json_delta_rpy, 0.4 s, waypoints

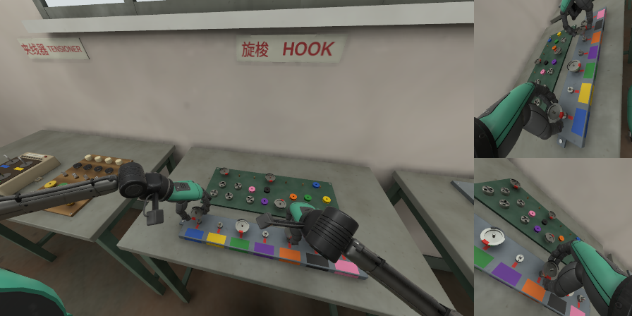R 385 -74 75, -1 0 -100, 100 2 -1, 36, tips 15 22 124, 24 72 125, 6 72 125, -10 42 56, -22 41 51. L 385 214 75, 1 1 -100, -70 71 0, 35, tips 15 -21 124, 24 -71 125, 6 -72 125, -11 -42 56, -22 -41 51. Base. Camera 127 19 524, 76 18 -62, 21 -98 -2

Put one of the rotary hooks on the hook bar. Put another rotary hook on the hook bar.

{"right": {"position": {"x": -1.3, "y": -1.1, "z": -12.3}, "rotation": {"roll": 0.0, "pitch": 0.0, "yaw": 2.9}, "grip": 0.22, "thumb": {"thumb_x": 0.5, "thumb_y": 11.8, "thumb_z": -2.2}, "index": {"index_x": -0.8, "index_y": -5.8, "index_z": -1.0}, "middle": {"middle_x": 0.0, "middle_y": -5.9, "middle_z": -1.5}, "ring": {"ring_x": -0.1, "ring_y": 0.2, "ring_z": -0.3}, "little": {"little_x": 0.7, "little_y": -0.9, "little_z": 0.8}}, "left": {"position": {"x": -1.6, "y": -2.6, "z": -12.6}, "rotation": {"roll": 0.0, "pitch": 0.0, "yaw": -1.0}, "grip": 0.21, "thumb": {"thumb_x": 0.8, "thumb_y": -12.3, "thumb_z": -1.9}, "index": {"index_x": -1.7, "index_y": 6.4, "index_z": -1.2}, "middle": {"middle_x": 0.0, "middle_y": 6.9, "middle_z": -1.9}, "ring": {"ring_x": 0.3, "ring_y": 0.1, "ring_z": 0.2}, "little": {"little_x": 0.4, "little_y": 0.0, "little_z": -0.1}}, "base": {"forward": 0.0, "left": -0.1, "turn_left": 0.0}}
